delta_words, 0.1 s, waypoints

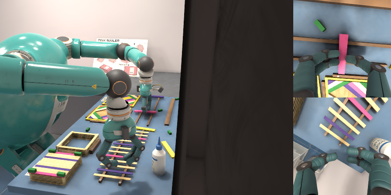R -69 402 555, 1 100 1, 88 -1 48, 20, tips 0 -19 129, 12 18 131, -12 18 131. L -3 458 1051, 0 100 1, -16 1 -99, 12, tips 0 16 129, 12 -13 131, -12 -13 131. Base. Camera 1272, 0 34 94, 100 0 0

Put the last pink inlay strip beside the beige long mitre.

R left 1 up 1 away 1 open 1t500500500i500499500m500500500 L left 46 up 22 away 8 ccw 10 close 12t500497498i500501498m500503499 B500500500
